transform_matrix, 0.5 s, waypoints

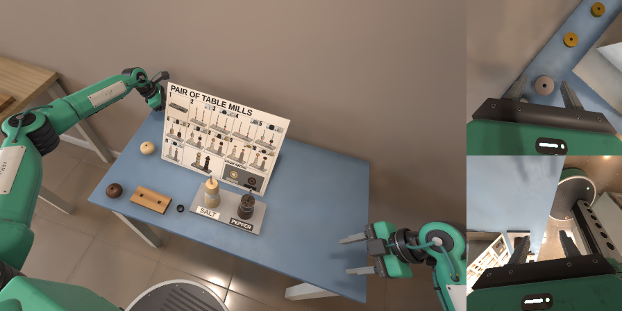R 483 -341 182, -22 45 -87, -90 -44 0, 60. L 784 428 34, 30 -40 -86, -79 -61 1, 68. Base. Camera 242 -109 806, 50 21 -84, 45 -89 4
right matrix: 0.380 -0.898 -0.222 0.483 -0.777 -0.440 0.450 -0.341 -0.502 0.002 -0.865 0.182; gripper: 0.060
left matrix: 0.529 -0.793 0.303 0.784 -0.682 -0.610 -0.404 0.428 0.505 0.007 -0.863 0.034; gripper: 0.068
base: 0.000 0.000 0.000

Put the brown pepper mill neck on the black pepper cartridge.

left matrix: 0.529 -0.793 0.304 0.784 -0.682 -0.609 -0.404 0.428 0.505 0.006 -0.863 0.017
